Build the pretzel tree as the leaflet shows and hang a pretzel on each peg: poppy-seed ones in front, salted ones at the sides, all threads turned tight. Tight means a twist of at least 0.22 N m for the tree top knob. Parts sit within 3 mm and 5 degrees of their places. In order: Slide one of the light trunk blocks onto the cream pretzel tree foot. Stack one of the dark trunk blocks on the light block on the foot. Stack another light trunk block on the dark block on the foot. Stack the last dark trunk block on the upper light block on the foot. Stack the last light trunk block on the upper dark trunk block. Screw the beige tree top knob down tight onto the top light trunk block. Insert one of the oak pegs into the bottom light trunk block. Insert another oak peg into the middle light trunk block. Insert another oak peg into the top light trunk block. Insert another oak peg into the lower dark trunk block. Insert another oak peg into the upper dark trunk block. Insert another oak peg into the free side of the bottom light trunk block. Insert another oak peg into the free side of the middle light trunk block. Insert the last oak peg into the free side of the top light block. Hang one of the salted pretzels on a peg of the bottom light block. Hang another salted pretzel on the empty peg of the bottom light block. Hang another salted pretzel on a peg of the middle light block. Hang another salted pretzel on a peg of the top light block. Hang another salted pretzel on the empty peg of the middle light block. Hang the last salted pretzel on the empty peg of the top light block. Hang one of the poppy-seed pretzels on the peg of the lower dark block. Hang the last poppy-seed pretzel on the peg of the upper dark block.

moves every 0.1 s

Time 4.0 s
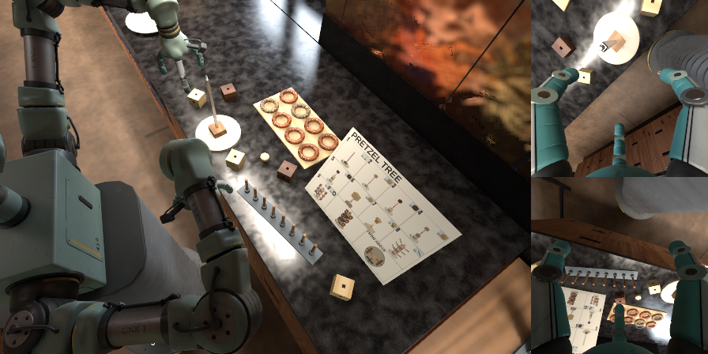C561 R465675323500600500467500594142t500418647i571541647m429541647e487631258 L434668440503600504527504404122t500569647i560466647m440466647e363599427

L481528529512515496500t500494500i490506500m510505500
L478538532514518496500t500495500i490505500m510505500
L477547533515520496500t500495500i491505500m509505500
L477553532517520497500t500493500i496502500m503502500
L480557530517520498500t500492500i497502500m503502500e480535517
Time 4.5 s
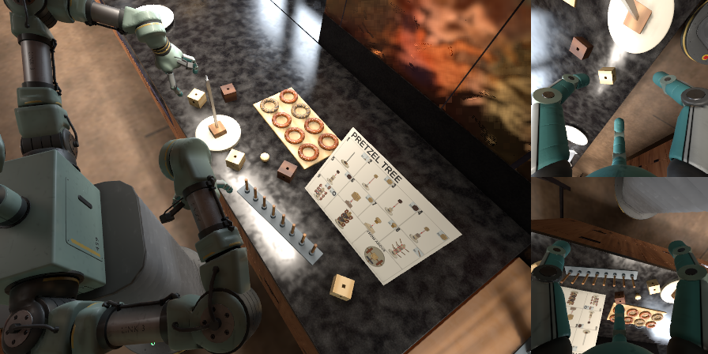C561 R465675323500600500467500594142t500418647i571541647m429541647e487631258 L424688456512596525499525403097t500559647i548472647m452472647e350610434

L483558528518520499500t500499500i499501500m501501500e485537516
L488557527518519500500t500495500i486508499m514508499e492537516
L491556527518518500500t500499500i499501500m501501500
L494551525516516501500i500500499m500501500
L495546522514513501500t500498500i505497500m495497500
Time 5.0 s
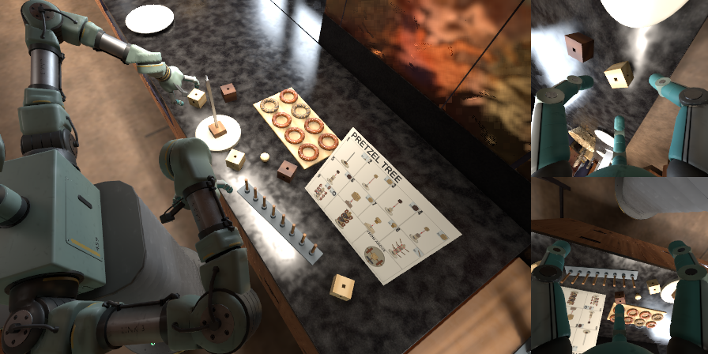C561 R465675323500600500467500594142t500418647i571541647m429541647e487631258 L420714469522587544472549417088t500555647i544475646m456475647e345626441

L496537518512510501500i503498500
L497528514510508501500
L497517508507505501500
L498507503
hold
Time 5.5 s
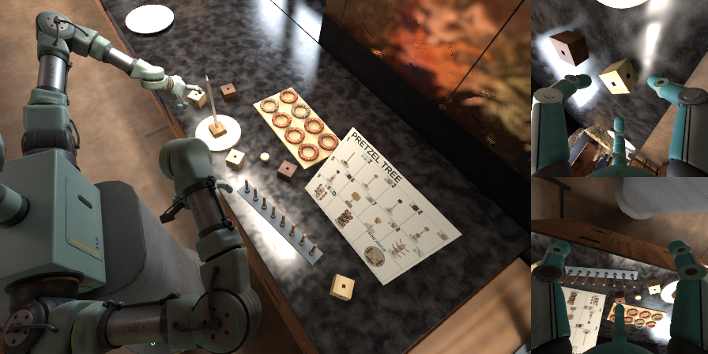C561 R465675323500600500467500594142t500418647i571541647m429541647e487631258 L420725475525582551464557426090t500553647i546474647m455474647e346636444

hold
hold
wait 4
L498497498
L498496498
L498496498
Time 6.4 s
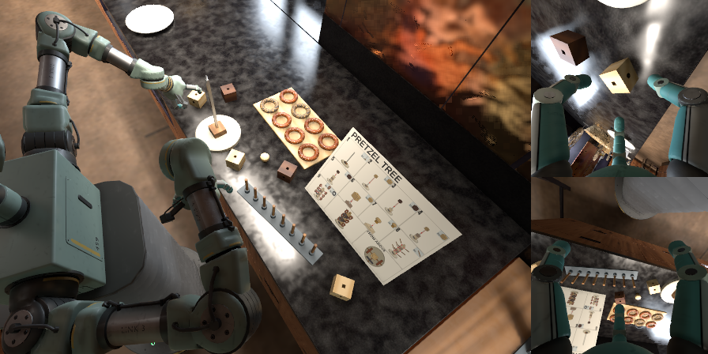C561 R465675323500600500467500594142t500418647i571541647m429541647e487631258 L420724475525582552464557426090t500553647i546474647m455474647e346636444

hold
hold
hold
Le507491499
Le517478497
Le526469495
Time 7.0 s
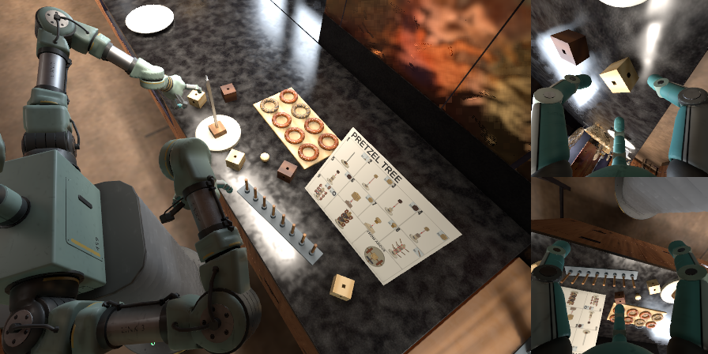C561 R465675323500600500467500594142t500418647i571541647m429541647e487631258 L419724475525582552464557426090t500553647i546473647m455474647e348633443

Le531469494
Le533469492
L499498498500501500500e535472491
R499499499 Le536474489
Le534478489
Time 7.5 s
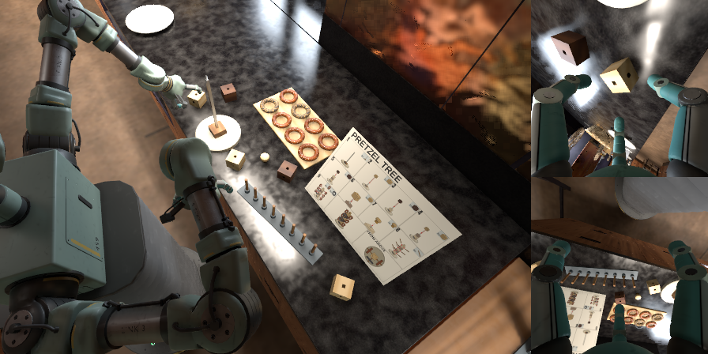C561 R465675323500600500467500594142t500418647i571541647m429541647e487631258 L420724475525582552464558427090t500553647i546473647m455474647e363619440

Le526486492
hold
hold
hold
Lt500497500i501499500m498499500
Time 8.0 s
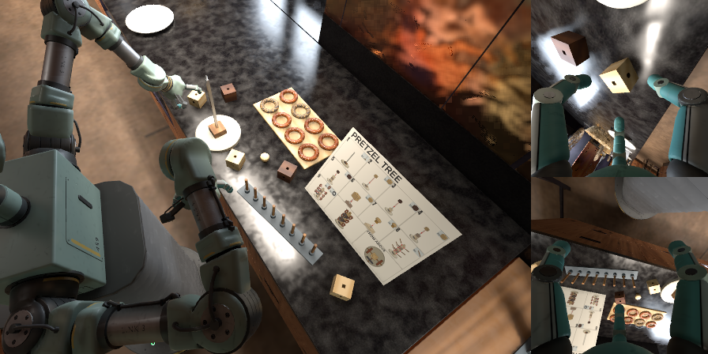C561 R465675323500600500467500594142t500418647i571541647m429541647e487631258 L419724475525582551464557427090t500553647i546473647m454474647e368615438

Lt500477500
hold
Lt500482499i501500500
hold
hold
hold
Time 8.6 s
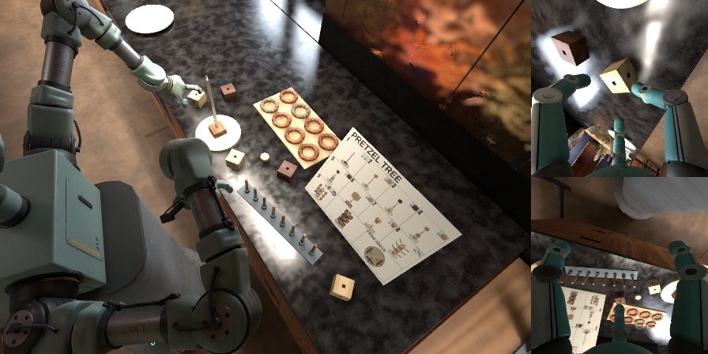C561 R465675323500600500467500594142t500418647i571541647m429541647e487631258 L419724475525582551464557427075t500528646i547473647m453473647e368615438

hold
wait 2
L500503500
L501509502
L502516505
L503520506
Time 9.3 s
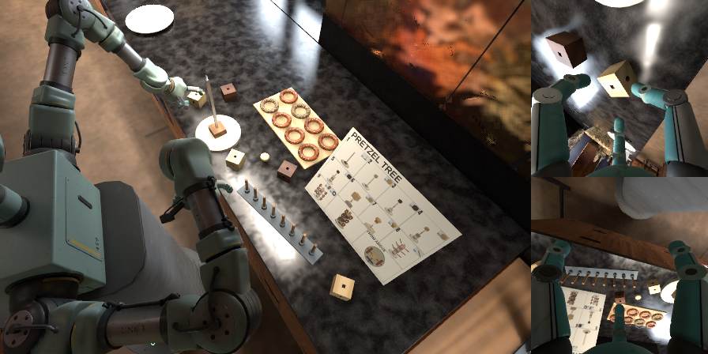C561 R465675323500600500467500594142t500418647i571541647m429541647e487631258 L420728476525582551464557426075t500528646i547473647m453473647e369618439

L503521506
L503521506e502526510
L503518506e499525509
L502515505e498524508
L502512506e503517505
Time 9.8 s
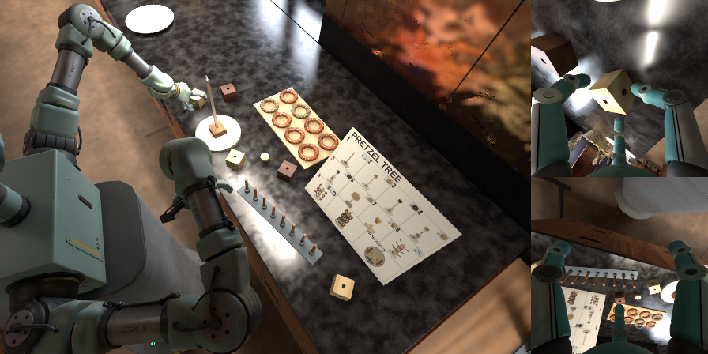C561 R465675323500600500467500594142t500418647i571541647m429541647e487631258 L422738479525582551464557426075t500528646i547473647m453473647e369629443

L502509505
L502507504
L502505503
hold
hold
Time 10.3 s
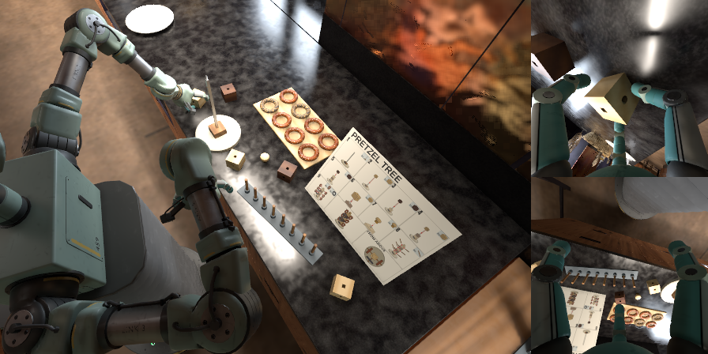C561 R465675323500600500467500594142t500418647i571541647m429541647e487631258 L423741482525582551464557427075t500528646i547473647m453473647e370633444

L499498499
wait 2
Li485509500m515509500
Li487508501m513508501
Li487507501m513508501
Li488507500m512507500
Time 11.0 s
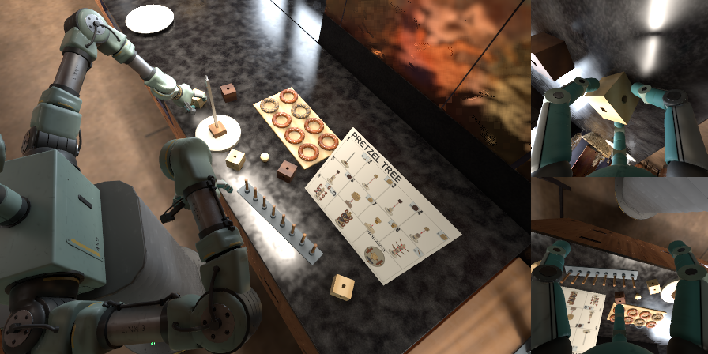C561 R465675323500600500467500594142t500418647i571541647m429541647e487631258 L423741482525582551464557427057t500528646i535480648m464480648e370633444

Li487507499m513507500
Li486507499m514506499
Li486506498
Li486505498
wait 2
L498496498i487504497
L498491498
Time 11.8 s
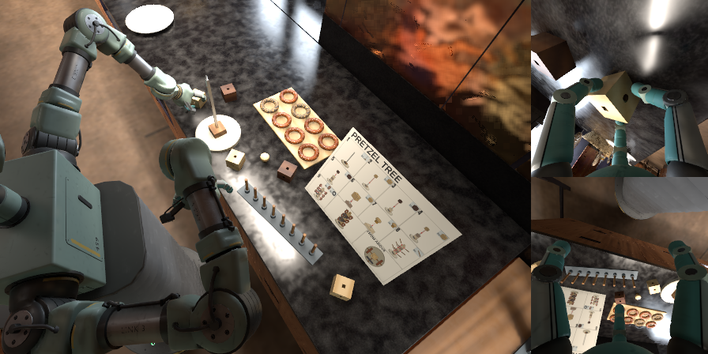C561 R465675323500600500467500594142t500418647i571541647m429541647e487631258 L423740482525582552464558427053t500528646i533483649m465483649e370633444

L499483498500501500500
L500476498500503500500
L501468497500507500500
L501461496500512500500
L502455496501517500500e479470489
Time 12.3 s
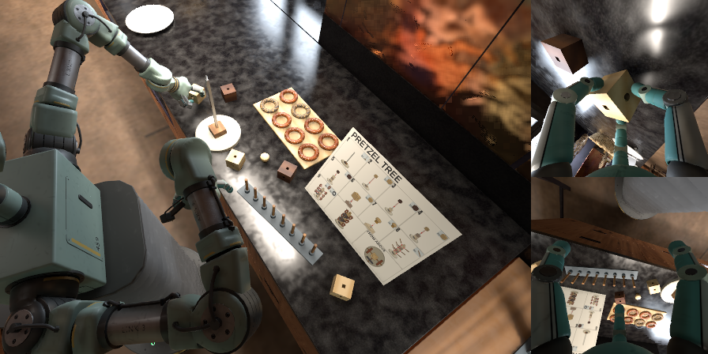C561 R465675323500600500467500594142t500418647i571541647m429541647e487631258 L424730481529582549458557430052t500528646i533485649m466485649e367623441

L502453495501522499500e476470487
L503452495501527499500e483466483
L504450494500530499500e499459478
L505448494500531500500
L506447494500531500500
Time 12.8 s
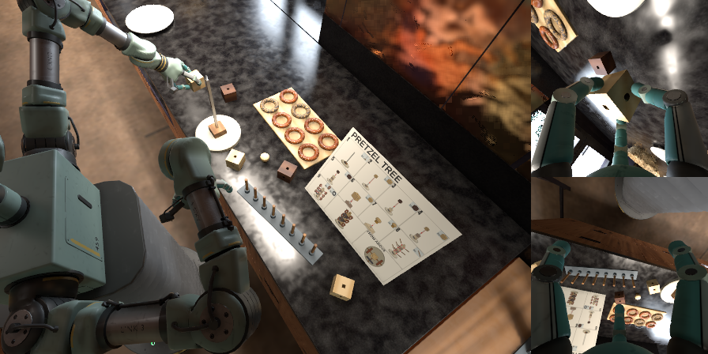C561 R465675323500600500467500594142t500418647i571541647m429541647e487631258 L426708479548581533434558453052t500528646i533485649m466485649e360606433

L506448494501532500500
L505448494500532500500
L505448494500532500500
L505448493500532500500
L506450491500532500500
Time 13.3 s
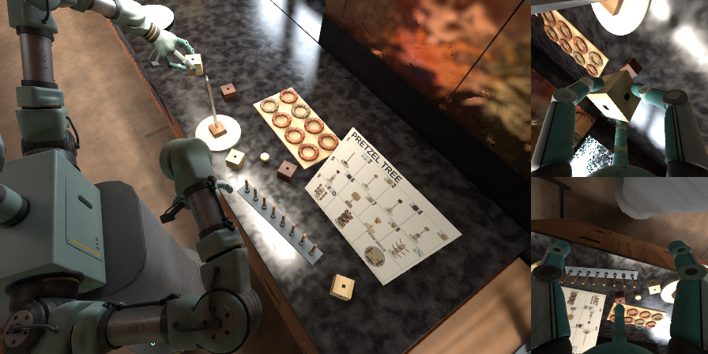C561 R465675323500600500467500594142t500418647i571541647m429541647e487631258 L429685476558581506419559491052t500528646i533485649m466485649e364595424

L507452488500532500500
L510455482500532500500
L513458477500532500500
L516463470500532500500
L519468464500532501500
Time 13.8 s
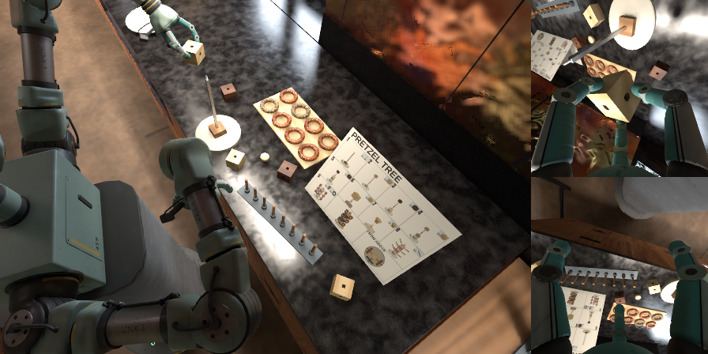C561 R465675323500600500467500594142t500418647i571541647m429541647e487631258 L435665468554581478425558532052t500528646i533485649m466485649e366595424

L523475459500532501500
L526481457500531500500
L526487459500528500500
L524491464500524500500
L520495471500518500500
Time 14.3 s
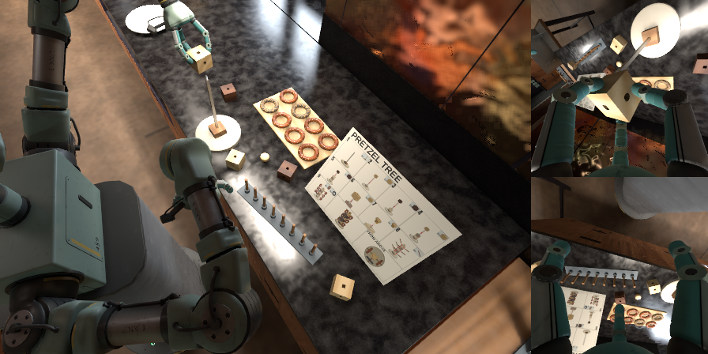C561 R465675323500600500467500594142t500418647i571541647m429541647e487631258 L446658450537582457447557563052t500528646i533485649m466485649e377596423

L515498478500514500500
L508498486
hold
L500498497499500499500
hold
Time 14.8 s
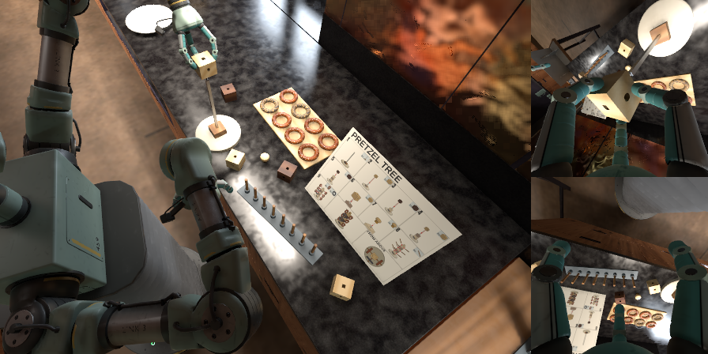C561 R465675323500600500467500594142t500418647i571541647m429541647e487631258 L450657444531582452455557569052t500528646i533485649m466485649e382596423

hold
hold
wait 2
L498498498
hold
L498499498
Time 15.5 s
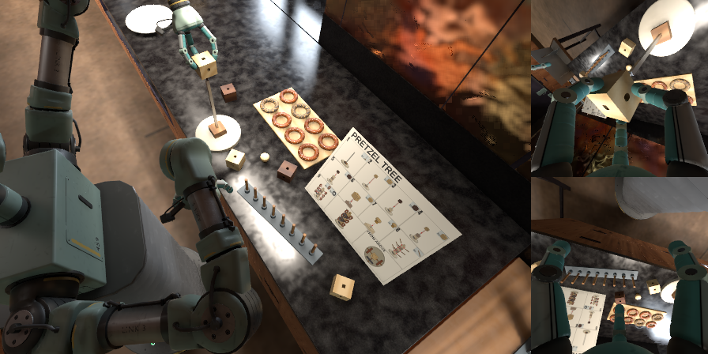C561 R465675323500600500467500594142t500418647i571541647m429541647e487631258 L450657444531582452455558568052t500528646i533485649m466485649e382597423

hold
hold
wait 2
L499499498500501500500
L499500498
L498502498
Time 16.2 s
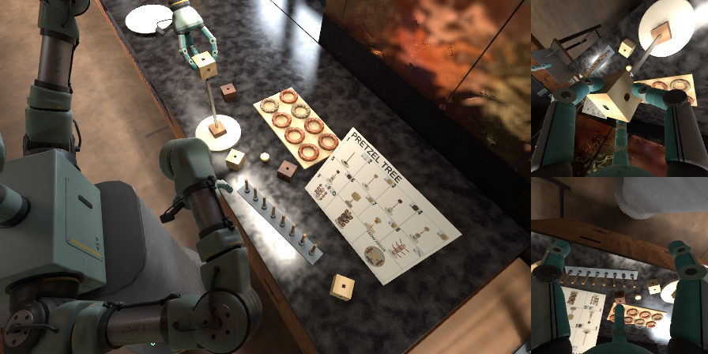C561 R465675323500600500467500594142t500418647i571541647m429541647e487631258 L450658444531582451456558568052t500528646i533485649m466485649e382597423

L498504498500501499500
L498504498
L498504498500501499500
L498504498
L498505498
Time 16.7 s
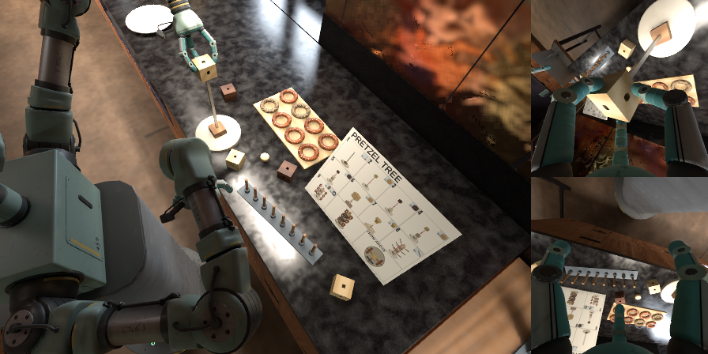C561 R465675323500600500467500594142t500418647i571541647m429541647e487631258 L450661444531581451457558569052t500528646i533485649m466485649e381598424

L499505498
L499505498
L499504498
L498504498
L499504498
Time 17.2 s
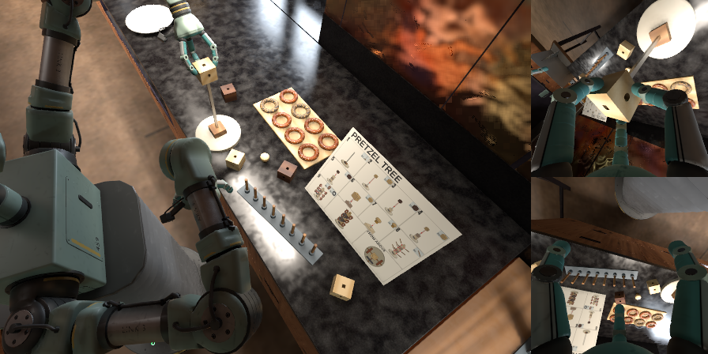C561 R465675323500600500467500594142t500418647i571541647m429541647e487631258 L450664444531581451457558569052t500528646i533485649m466485649e382598425

L499504498
L499504498
L499504498
L499504498
L499503498
